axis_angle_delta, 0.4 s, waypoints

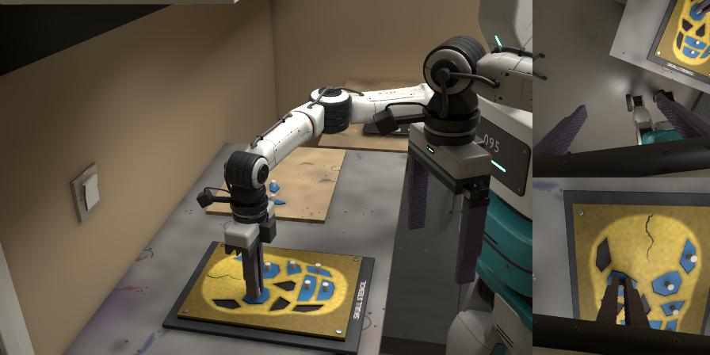R 584 -69 42, 1 0 -100, -59 -81 0, 11. L 374 234 289, 0 0 -100, 0 -100 0, 128. Base. Camera 754 873 779, -19 -87 -46, -97 24 -6

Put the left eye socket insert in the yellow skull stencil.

right position: 0.0 0.0 -0.4; rotation: 0.87 0.31 -0.38 0.1; gripper: 0.0
left position: 0.0 0.0 0.0
base: 0.0 0.0 0.0
